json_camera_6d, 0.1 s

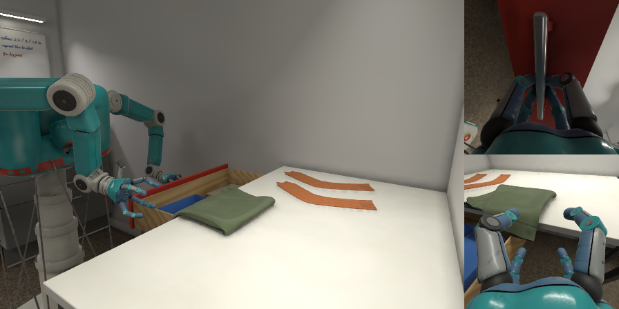R -260 139 891, 94 28 -20, -35 81 -48, 89, tips 0 -51 123, 51 0 123, 0 51 123, -51 0 123. L -245 172 1426, 80 38 -47, 56 -75 34, 0, tips 0 7 120, 5 0 122, 0 -5 124, -4 0 122. Base. Camera 1177, 2 -98 -21
{"right": {"position": [-0.260, 0.139, 0.891], "rotation": [-0.030, -0.520, -0.853, -0.347, 0.806, -0.479], "gripper": 0.089, "thumb": [0.000, -0.051, 0.123], "index": [0.051, 0.000, 0.123], "middle": [0.000, 0.051, 0.123], "ring": [-0.051, 0.000, 0.123]}, "left": {"position": [-0.245, 0.172, 1.426], "rotation": [0.224, 0.533, 0.816, 0.562, -0.755, 0.339], "gripper": 0.000, "thumb": [0.000, 0.007, 0.120], "index": [0.005, 0.000, 0.122], "middle": [0.000, -0.005, 0.124], "ring": [-0.004, 0.000, 0.122]}, "base": [0.000, 0.000, 0.000]}

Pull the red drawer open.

{"right": {"position": [-0.261, 0.139, 0.890], "rotation": [-0.031, -0.520, -0.854, -0.346, 0.807, -0.479], "gripper": 0.089, "thumb": [0.000, -0.051, 0.123], "index": [0.051, 0.000, 0.123], "middle": [0.000, 0.051, 0.123], "ring": [-0.051, 0.000, 0.123]}, "left": {"position": [-0.251, 0.172, 1.428], "rotation": [0.222, 0.534, 0.816, 0.563, -0.753, 0.340], "gripper": 0.000, "thumb": [0.000, -0.012, 0.106], "index": [-0.027, 0.000, 0.091], "middle": [0.000, 0.031, 0.089], "ring": [0.028, 0.000, 0.091]}, "base": [0.000, 0.000, 0.000]}
